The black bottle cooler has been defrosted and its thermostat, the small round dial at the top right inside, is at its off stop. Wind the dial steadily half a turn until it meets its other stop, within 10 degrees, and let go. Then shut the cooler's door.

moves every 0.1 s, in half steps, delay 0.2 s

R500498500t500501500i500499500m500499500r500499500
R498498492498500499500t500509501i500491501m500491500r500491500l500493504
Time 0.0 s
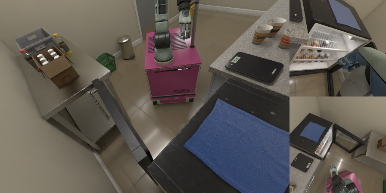C550 R549605452500600500497500400081t513490603i518589604m503590605r489590602l476588586e525546580

R494498478494502499500t500511501i500487501m500488500r500488500l500491504
R488500459488504498500t500515501i500486501m500488500r500488500l501491504
R482500440481504497500t500513500i500488500m500488500r500488500l501491503
R475502420475504496500t500512500i500489500m500488500r500488500l500490502
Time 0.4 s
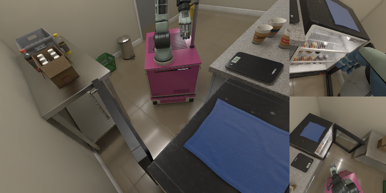C550 R548605447501600496496496400064t513501605i518576606m503578605r490579602l477579590e526544577

R471506407473502495500t500511500i500490500m500488500r500488500
R467510398472502494500t500505500i500495500m500495500r500495500l500494500
R464512394469502490500t500503500i500496500m500495500r500496500l500496500
R461518392470500488500t500499500m500499500r500498500l500496500
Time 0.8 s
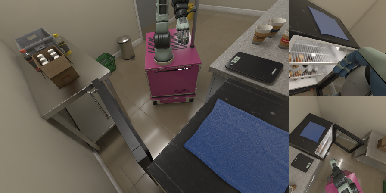C550 R542606426505597477493477403038t513514605i518564606m503565605r490565602l477569592e528539563

R457524390470498488500t500507499i500494499m500497499
R455528391471498486500t500502500i500500499m500499500
R455532394472498485500t500507499i500497499m500497499
R454538395470496484500t500498500i500503500m500500501
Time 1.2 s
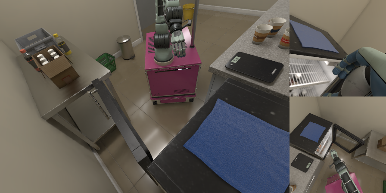C550 R533611401514589457490458410031t513518604i518560605m503563605r490563602l477565592e521534539

R453542399471496482500t500498500
R450546400472496480500i500502501
R448552399470494479500e459530346
R449556406469492478500
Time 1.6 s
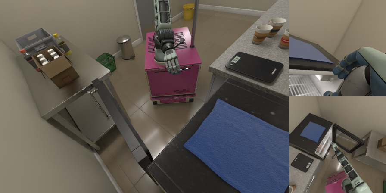C550 R524620378527576440486442420034t513516604i518563605m503563606r490563602l477565592e515535508

R447560405468492476500m500500499
R450562407467492477500
R450564409466492479500
R449570410463492480500
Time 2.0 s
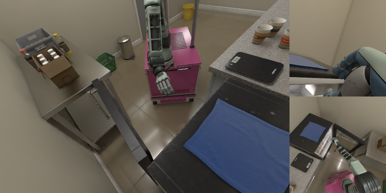C550 R513632356542554427480428434034t513516604i518562606m503563605r490563602l477565592e503547474

R450572411460492481500
R455566416459492482500
R457564420459492487500
R465554431464492492500
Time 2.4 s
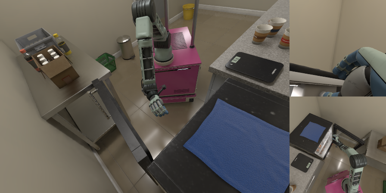C550 R503647336553526419472415455034t513516604i518562606m503563605r490563602l477565592e488573445

R472546439469494494500
R478534452475496496500
R484524462482498499500
R492512477488500500500
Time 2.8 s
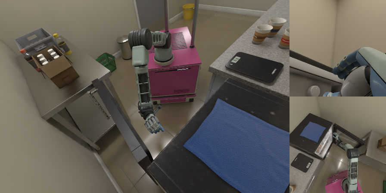C550 R496657323558504419469409474034t513516604i518562606m503563605r490563602l477565592e481598430

R498502492
R500498500
hold
hold
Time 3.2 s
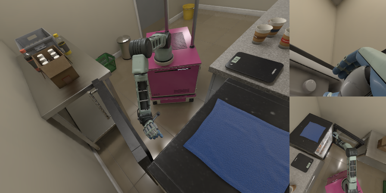C550 R495659320558500419469407479034t513516604i518562606m503563605r490563602l477565592e480603427

hold
hold
R504494502
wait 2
R503496499500498500500
R508492489498490499500
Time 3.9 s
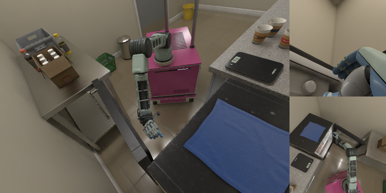C550 R495659320558500418469407479034t513516604i518562606m503563605r490563602l477565592e480603427

R515490476496480498500
R523490467496474495500
R528490461494468494500
R532490463494468494500
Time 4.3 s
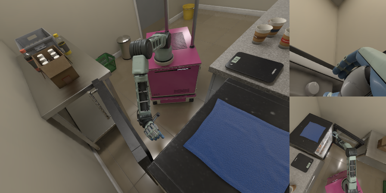C550 R497657316566498425470407477034t513516604i518562606m503563605r490563602l477565592e481608425

R531494464494470494500
R526494469495478497500
R522496476496486498500
R519496481498492499500
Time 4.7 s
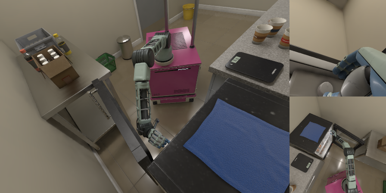C550 R504656308581491442472407474034t513516604i518562606m503563605r490563602l477565592e483621420

R518498485
R513496489
R509498491
hold
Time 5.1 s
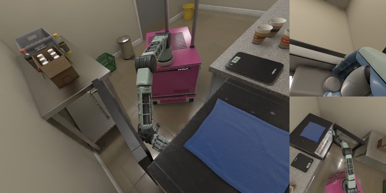C550 R508656304584490447473407474034t513516604i518562606m503563605r490563602l477565592e485626418

hold
Rt500504500i500495499m500497500r500495500l500496500
R502496501i500494499m500496500l500495500
Rt500504500i500495500m500496500r500495500l500495500
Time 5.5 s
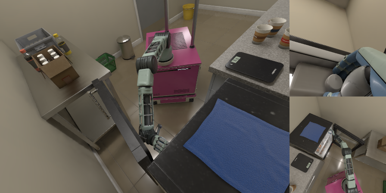C550 R509656303584491446473407474034t513516604i518562606m503563605r490563602l477565592e485627418

Rt500504500i500501500m500496500r500494500l500495500
Rm500496500r500495500l500495500
Rt500504500m500501500r500494500l500495500
Rt500501500i500499500m500499500r500499500l500498500
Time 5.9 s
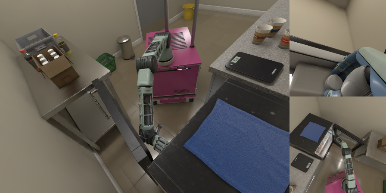C550 R509656303584490446473407474026t513521604i518559605m503559605r490556602l477558592e486626418

Rt500508498i500495499m500497499
Rt501515495i500491498m500494498
Rt501514496
Ri499492498m500494498r500499500l500499500
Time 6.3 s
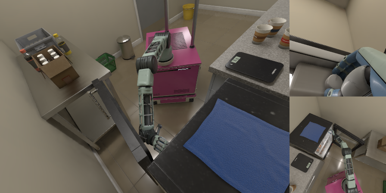C550 R509656303584491446473407474023t513523604i518559605m503559605r490554602l476555592e486627418

hold
hold
R501498503507500492500
R501498503515500485500
R501498503522500476500
